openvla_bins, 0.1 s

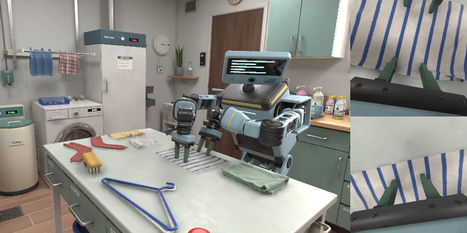R 28 197 1188, -8 98 17, -63 -18 76, 53. L 143 178 1284, -39 91 -13, -63 -16 76, 53. Base. Camera 1300, 3 -98 -20

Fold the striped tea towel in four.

128 130 128 128 128 126 116 128 129 128 128 128 128 116 128 128 128
